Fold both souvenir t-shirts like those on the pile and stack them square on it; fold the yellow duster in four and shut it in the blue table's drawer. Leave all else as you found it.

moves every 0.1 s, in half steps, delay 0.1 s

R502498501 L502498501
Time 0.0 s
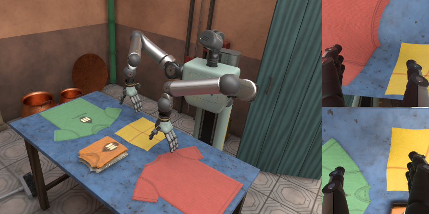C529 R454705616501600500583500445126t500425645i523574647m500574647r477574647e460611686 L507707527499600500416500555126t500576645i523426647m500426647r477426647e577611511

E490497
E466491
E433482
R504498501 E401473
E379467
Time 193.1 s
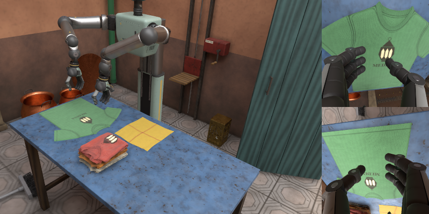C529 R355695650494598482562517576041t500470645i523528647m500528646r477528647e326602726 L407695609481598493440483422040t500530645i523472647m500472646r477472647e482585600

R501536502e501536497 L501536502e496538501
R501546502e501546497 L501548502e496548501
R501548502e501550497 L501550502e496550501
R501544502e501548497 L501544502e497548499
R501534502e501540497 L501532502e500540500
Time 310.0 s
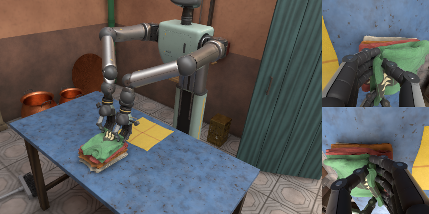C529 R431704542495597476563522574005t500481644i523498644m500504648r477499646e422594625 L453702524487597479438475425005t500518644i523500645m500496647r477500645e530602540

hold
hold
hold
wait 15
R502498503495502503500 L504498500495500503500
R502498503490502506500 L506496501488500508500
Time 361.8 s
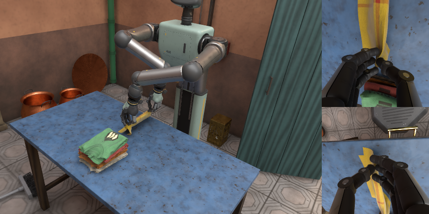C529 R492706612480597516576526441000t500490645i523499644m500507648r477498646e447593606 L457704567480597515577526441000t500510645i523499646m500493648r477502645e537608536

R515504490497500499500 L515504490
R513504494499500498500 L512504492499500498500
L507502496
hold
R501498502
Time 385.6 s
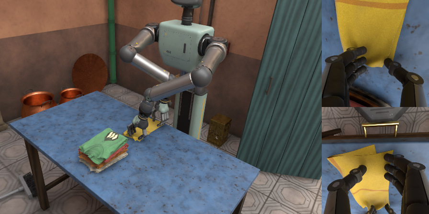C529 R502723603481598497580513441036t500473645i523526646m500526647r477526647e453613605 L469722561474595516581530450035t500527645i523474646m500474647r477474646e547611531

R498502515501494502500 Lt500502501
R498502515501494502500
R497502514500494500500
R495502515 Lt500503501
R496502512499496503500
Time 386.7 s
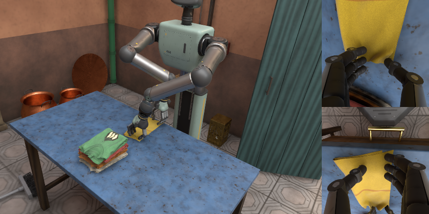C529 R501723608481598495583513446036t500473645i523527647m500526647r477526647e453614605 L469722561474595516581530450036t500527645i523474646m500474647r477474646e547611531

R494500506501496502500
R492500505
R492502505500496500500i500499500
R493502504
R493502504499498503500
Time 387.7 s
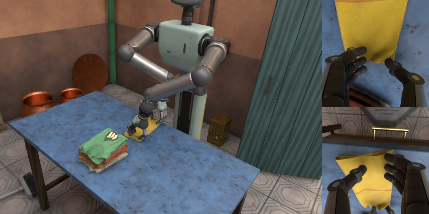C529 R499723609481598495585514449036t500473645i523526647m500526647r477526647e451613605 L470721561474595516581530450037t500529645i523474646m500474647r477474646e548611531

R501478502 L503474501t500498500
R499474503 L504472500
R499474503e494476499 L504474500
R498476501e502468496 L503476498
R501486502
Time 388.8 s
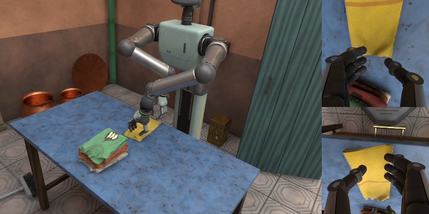C529 R499715608481598495585514449036t500473645i523526647m500526647r477526647e452605604 L471713560474595516581531450036t500528645i523474646m500474647r477474646e551606529

R492480505e485476507 L513472494496508498500
R490480506501502497500e486466504 L516470492496510498500
R490478506501502497500e486466504 L518470491498512497500e505470497
R490476506501502497500e482468509 L520468487497512495500
R487476506500502496500e475470513 L520466487497512495500
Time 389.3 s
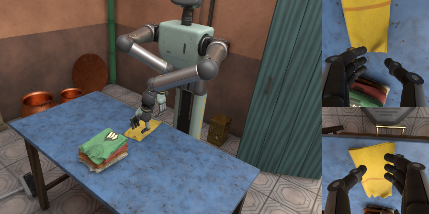C529 R497710610483598496584512448036t500473645i523526647m500526647r477526647e449598605 L475707558478596516577528443036t500528645i523474646m500474647r477474646e553600528

R484480508501502494500e469474518 L524470489497514495500
R481480507501504494500e468482521 L527470487495520496500
R481482507501508497500 L532472487495526496500
R475484506500508496500 L540474491495530496500
R473484506500508496500 L544472498495532496500
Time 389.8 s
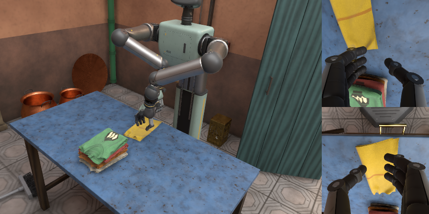C529 R492705611487599497583510445036t500473645i523526647m500526647r477526647e441592609 L482698554484597516567522429036t500528645i523474646m500474647r477474646e557591527

R468484506500510496500 L549470502493534497500
R466484505501510494500e443496544 L554472506492534495500
R463486505501510494500e445500547 L558474505492534495500
R461488506501510497500e446496546 L558476505494536494500
R462488503501510497500e455494545 L558480505495534496500
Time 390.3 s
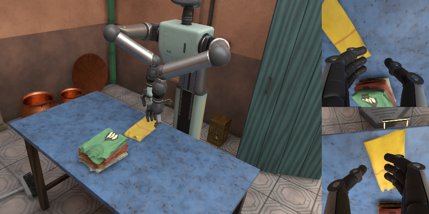C529 R483701611491600499578506438036t500473645i523526647m500526647r477526647e428589620 L496691553492599513542515410036t500528645i523474646m500474647r477474646e564583527

R463488505500510496500e458490549 L559484503493534497500e525474503
R464490507501510494500e460490549 L557490497493536497500
R465492508500510496500 L554492492493534497500
R465494508501510497500 L553498490496532498500e538502497
R468492509501510497500 L550498485497532499500e546514494
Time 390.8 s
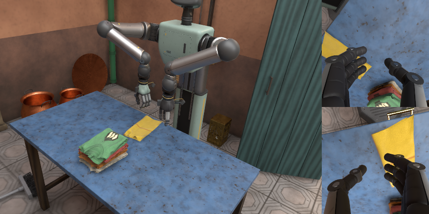C529 R473698613495600500572503430036t500473645i523526647m500526647r477526647e417587633 L512688553498600509510509401036t500528645i523474646m500474647r477474646e573577527

R469494508499510498500 L551500484496532500500e546516497
R469494508499510498500 L553498483496530500500e549518499
R469494508499510498500 L551498484496530500500e557520499
R469494511499510498500 L550498482496530500500
R472496511499510498500 L549498483497528499500
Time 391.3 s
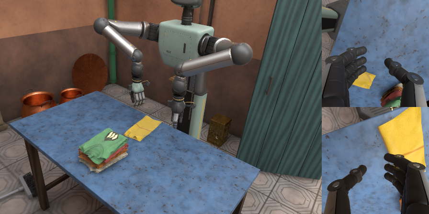C529 R463697614497600500565502424036t500473645i523526647m500526647r477526647e410585644 L526688547500600505480505402036t500528645i523474646m500474647r477474646e588581527

R472496508499508498500 L546498482497526499500
R472496508502508499500 L543498482498526501500e549514509
R475498509502508499500 L541500483498524501500e553524509
R478498510499508498500 L540500481497524499500
R479496509499508498500 L538498481496522500500
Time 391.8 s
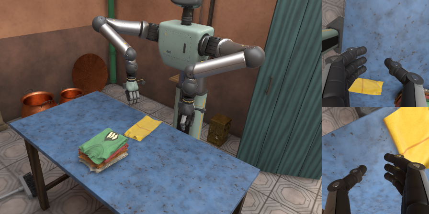C529 R455696617499600500558501419036t500473645i523526647m500526647r477526647e405585654 L538688542500600503456503410036t500528645i523474646m500474647r477474646e603584529

R479498509500506500500 L534498483496520500500
R482498509500506500500 L529498486498518501500
R484500508499506498500 L527498487498516501500
R487500506499504498500 L524498489497512499500
R492500505 L513498494499508498500
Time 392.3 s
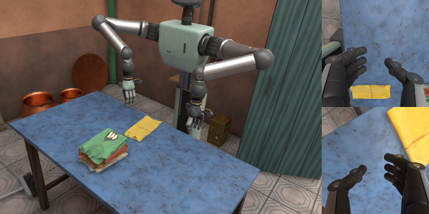C529 R450696618500600500553500415036t500473645i523526647m500526647r477526647e403585661 L547688537500600500440500420036t500528645i523474646m500474647r477474646e614587533

hold
hold
L501500502
R501498502
B495503500
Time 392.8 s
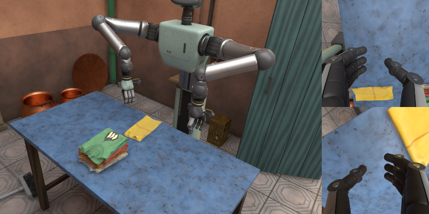C529 R449696619500600500552500415036t500473645i523526647m500526647r477526647e402585663 L549688536500600500437500422036t500528645i523474646m500474647r477474646e615587533

B487509500
B478515500
B470521499
B462527499
B456531499
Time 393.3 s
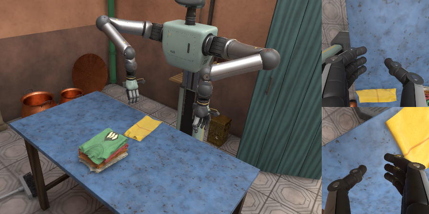C529 R458696622501600500552500415036t500473645i523526647m500526647r477526647e412585666 L558688539501600500437501422036t500528645i523474646m500474647r477474646e626587536

B451534499
B449536499
B447538499
B447538499
B448536499
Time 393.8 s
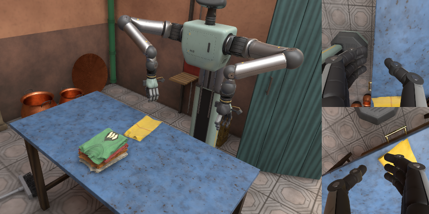C529 R490696632500600500552500414036t500473645i523526647m500526647r477526647e444585676 L590688548501600500437500422036t500528645i523474646m500474647r477474646e656587545

B451534499
B453532499
B460528499
L497498502 B467523499
B475518499
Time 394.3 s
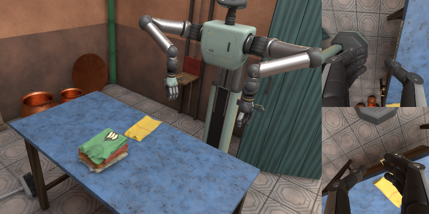C529 R521696642500600500551500414036t500473645i523526647m500526647r477526647e475585686 L621688558500600500437500422036t500528645i523474646m500474647r477474646e687587554

B483512500
B492505500
hold
hold
hold
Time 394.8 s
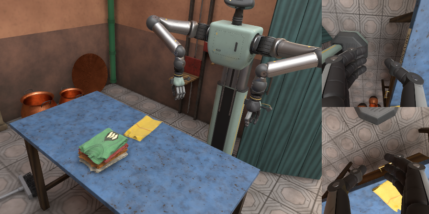C529 R530696644500600500551500414036t500473645i523526647m500526647r477526647e484585689 L629688560500600500437500423036t500528645i523474646m500474647r477474646e695587557

hold
hold
hold
hold
hold
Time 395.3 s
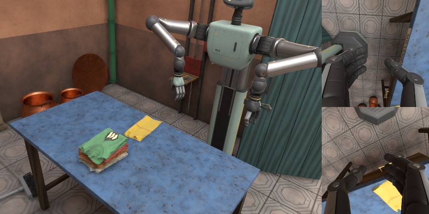C529 R530696644500600500551500414036t500473645i523526647m500526647r477526647e484585689 L629688560500600500437500423036t500528645i523474646m500474647r477474646e696587557

R498506501496504501500
R500510500491510501500t500496500i500503500m500503500r500504500
R500514500487512502500i500504500m500504500
R499518498484514501500e489534534
R499520498483516499500r500502500e489546538
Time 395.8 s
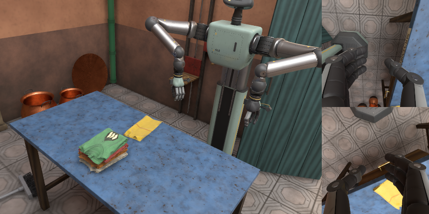C529 R530698644499600494546495411041t500470645i523528647m500528647r477528647e483588692 L629688560500600500437500423036t500528645i523474646m500474647r477474646e696587557

R496522498481516500500e490542540
R496524498479518502500
R498524497479520502500
R499526496479520502500
R499528496477520501500
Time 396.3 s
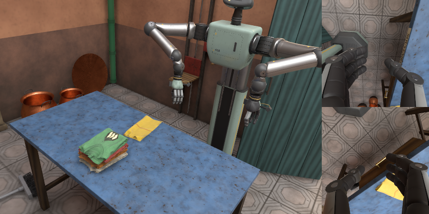C529 R529705642496597477531479407044t500469645i523530647m500530647r477530647e481598702 L629688560500600500437500423036t500528645i523474646m500474647r477474646e696587557

R499530496475522502500e500554555
R498528494474522500500e508560567
R498528494474522500500
R496530493473524503500
R497530492475522502500
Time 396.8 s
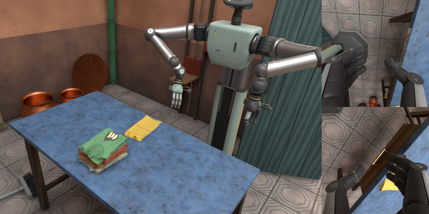C529 R528713640488590458512459410044t500469645i523530647m500530647r477530647e482612716 L629688560500600500437500423036t500528645i523474646m500474647r477474646e696587557

R496528493475522502500e520556545
R495526492475522502500e523564535
R494528494475522502500e525570517
R495528492473520503500e529576500
R495528492473522503500e534582494
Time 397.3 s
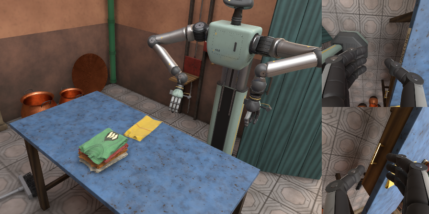C529 R527721638476579444494441419044t500469645i523530647m500530647r477530647e487628725 L629688560500600500437500423036t500528645i523474646m500474647r477474646e696587557

R495530492473522503500e539582486
R496530493474522505500
R497528492474522505500
R499526491476520504500
R500526493478518503500e548560493
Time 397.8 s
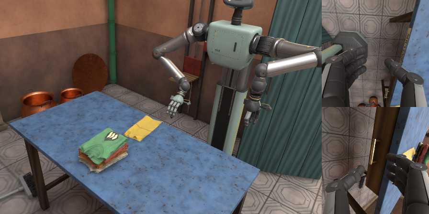C529 R526730636462565434480425437044t500469645i523530647m500530647r477530647e497648722 L629688560500600500437500423036t500528645i523474646m500474647r477474646e696587557

R500524493478518503500e552558506
R499522496479516502500e552552509
R499518496482514502500e547544510
R499518496487514502500e543538508
R499516496488512500500e538532504
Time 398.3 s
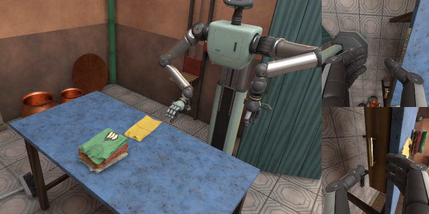C529 R526736634450552431473414456044t500469645i523530647m500530647r477530647e510662723 L629688560500600500437500423036t500528645i523474646m500474647r477474646e695587557

R499510498491508501500e526520500
R500504500
hold
hold
hold
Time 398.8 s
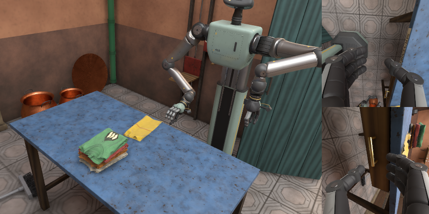C529 R525739634445547431471412463044t500469645i523530647m500530647r477530647e516667723 L629688560500600500437500423036t500528645i523474646m500474647r477474646e695587557

R499504498498500501500t500504500i500496500m500496500r500497500
R497510495497500502500t500502500i500498500m500499500r500499500e512508504
R496516493497500502500t500506498i500497499m500497499r500497499e516510506
R494518494497500502500t500503500i500497500m500498500r500498500e515510505
R491520489497500502500t500502500i500498500m500499500r500499500e518512505
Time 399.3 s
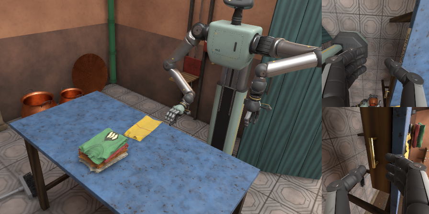C529 R524741632444545430472411465038t500472645i523527647m500527646r477528646e518668724 L629688560500600500437500423036t500528645i523474646m500474647r477474646e695587557

R491520487497500502500t500505499i500497500m500497500r500497500e520514506
R490520485497500502500t500500501i500499500m500498500r500498500
R487520484497500502500t500499500
R485520481495500503500
R486520478495500503500
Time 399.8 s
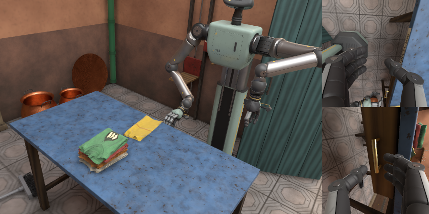C529 R521747628443541429474409468034t500474645i523525647m500525646r477525646e523672723 L629688560500600500437500423036t500528645i523474646m500474647r477474646e695587557

R484516479
R485514481498500501500
R484514479
R484512479498500501500
R482510480
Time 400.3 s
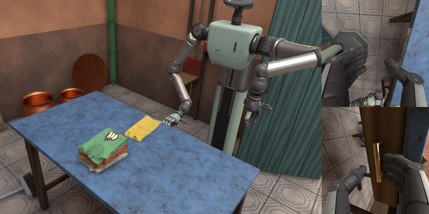C529 R517752621442539428476408470034t500473645i523525647m500525646r477525646e525674718 L629688560500600500437500423036t500528645i523474646m500474647r477474646e695587557

R483508482
R486506483498498501500
R487504487
hold
R498498501
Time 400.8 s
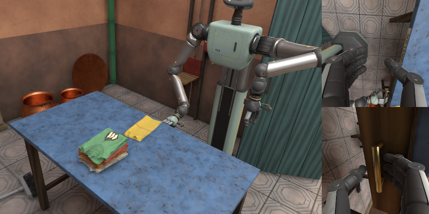C529 R513754617442537427477407471034t500473645i523525647m500525646r477525646e526675714 L629688560500600500437500423036t500528645i523474646m500474647r477474646e695587557

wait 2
Rt500501500i500498500m500499500r500499500
R502498503t500505500i500495500m500496500r500496500
Ri500495500
R503496505t500505500i500495500m500496500r500496500
Rt500505500i500495500m500496500r500496500
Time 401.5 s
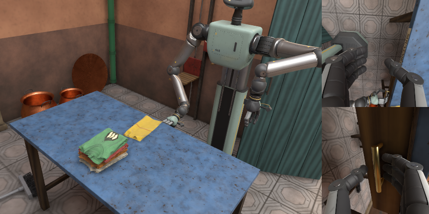C529 R513754617443537427477407471029t500476645i523521647m500522646r477523646e526675715 L629688560500600500437500423036t500528645i523474646m500474647r477474646e696587557

R501498504t500504500i500495500m500496500r500496500
R501498504t500504500i500495500m500496500r500496500
Rt500504500i500495500m500496500r500496500
R501498502t500504500i500495500m500496500r500496500
Rt500504500i500495500m500496500r500496500
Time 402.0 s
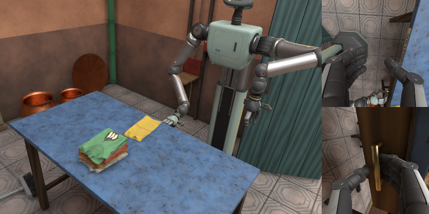C529 R513754618443537427477407471017t500482645i523514647m500517646r477517646e526675715 L629688560500600500437500423036t500528645i523474646m500474647r477474646e696587557

Rt500504500i500495500m500496500r500496500
Rt500504500i500494499m500496500r500496500
Rt500504500i500499499m500496500r500496500
Rt500504500m500496500r500496500
Rt500504500m500495500r500496500
